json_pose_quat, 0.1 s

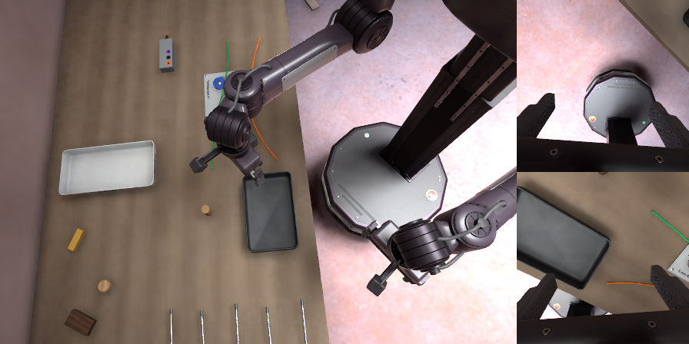R 516 -209 971, 0 0 -100, 0 -100 0, 110. L 417 157 971, 0 0 -100, 0 -100 0, 110. Base. Camera 614 68 1759, -13 -28 -95, -76 64 -9
{"right": {"position": [0.516, -0.209, 0.971], "rotation": [0.001, 1.000, 0.000, -0.002], "gripper": 0.110}, "left": {"position": [0.417, 0.157, 0.971], "rotation": [0.001, 1.000, 0.000, -0.002], "gripper": 0.110}, "base": [0.000, 0.000, 0.000]}

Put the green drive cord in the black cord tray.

{"right": {"position": [0.515, -0.209, 0.971], "rotation": [0.001, 1.000, 0.000, -0.001]}, "left": {"position": [0.416, 0.157, 0.971], "rotation": [0.001, 1.000, 0.000, -0.001]}, "base": [0.026, 0.021, 0.026]}
